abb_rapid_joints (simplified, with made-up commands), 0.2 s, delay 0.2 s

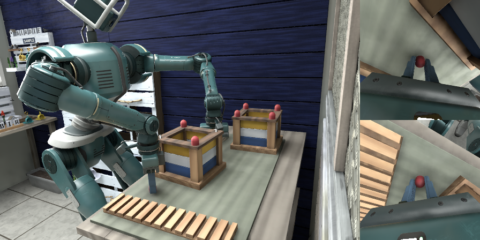R joints 91 40 -122 116 -104 62 42, 368 -164 27, 0 0 -100, -61 79 0, 24. L joints 88 36 -116 97 85 -64 -6, 454 169 27, 0 1 -100, -93 -36 -1, 24. Torso joints 293. Base. Camera 820 -773 451, -47 84 -27, 88 47 -6
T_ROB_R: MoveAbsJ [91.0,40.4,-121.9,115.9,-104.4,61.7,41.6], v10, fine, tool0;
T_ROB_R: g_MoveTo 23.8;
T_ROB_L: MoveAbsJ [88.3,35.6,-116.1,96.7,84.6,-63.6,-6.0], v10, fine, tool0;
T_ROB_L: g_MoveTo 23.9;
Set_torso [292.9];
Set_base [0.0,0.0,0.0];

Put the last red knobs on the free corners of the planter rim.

T_ROB_R: MoveAbsJ [95.8,40.6,-121.5,118.6,-100.2,63.5,34.0], v150, fine, tool0;
T_ROB_R: g_MoveTo 15.6;
T_ROB_L: MoveAbsJ [92.2,36.0,-115.3,98.6,87.7,-66.4,2.3], v150, fine, tool0;
T_ROB_L: g_MoveTo 15.6;
Set_base [0.1,0.0,0.0];
